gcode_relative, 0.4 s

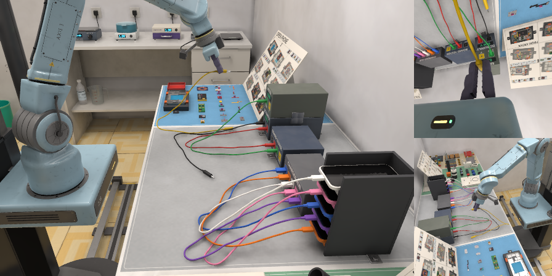R 544 232 237, 42 -2 -91, 4 100 0, 9. Base. Camera 461 -761 532, 4 87 -48, 100 -4 0

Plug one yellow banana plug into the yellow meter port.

G91 G1 X63.1 Y-12.0 Z-66.2 A-0.2 B0.2 C2.1 S0.0
